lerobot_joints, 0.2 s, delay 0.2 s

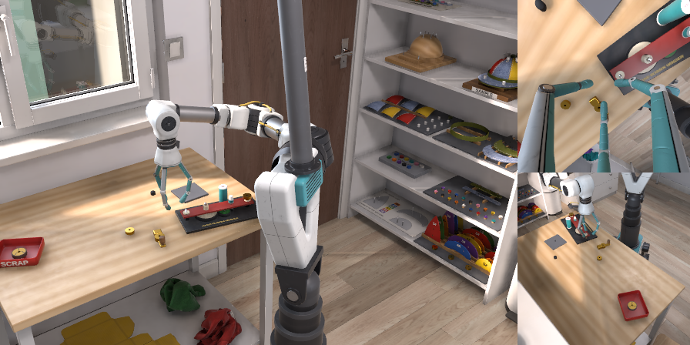R joints 82 47 -66 103 -98 105 70, 516 -172 869, -1 0 -100, -95 30 1, 49, tips 0 -31 199, 27 15 199, -27 16 199. Torso joints 255. Base. Camera -378 1152 1854, 35 -80 -49, -91 -41 1
{"j1.pos": 81.6, "j2.pos": 46.9, "j3.pos": -66.2, "j4.pos": 103.0, "j5.pos": -97.7, "j6.pos": 104.8, "j7.pos": 70.4, "grip.pos": 28, "thumb_x.pos": 0.0, "thumb_y.pos": -30.8, "thumb_z.pos": 199.5, "index_x.pos": 27.0, "index_y.pos": 15.1, "index_z.pos": 199.0, "middle_x.pos": -26.6, "middle_y.pos": 15.8, "middle_z.pos": 199.4, "t1.pos": 255.0, "forward.pos": 0.0, "left.pos": 0.0, "turn_left.pos": 0.0}

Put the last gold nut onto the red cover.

{"j1.pos": 83.6, "j2.pos": 30.3, "j3.pos": -72.9, "j4.pos": 82.8, "j5.pos": -103.3, "j6.pos": 98.2, "j7.pos": 13.3, "grip.pos": 28, "thumb_x.pos": 0.0, "thumb_y.pos": -30.4, "thumb_z.pos": 199.5, "index_x.pos": 26.9, "index_y.pos": 15.2, "index_z.pos": 199.0, "middle_x.pos": -26.3, "middle_y.pos": 16.3, "middle_z.pos": 199.2, "t1.pos": 254.9, "forward.pos": 0.0, "left.pos": -0.2, "turn_left.pos": 0.0}
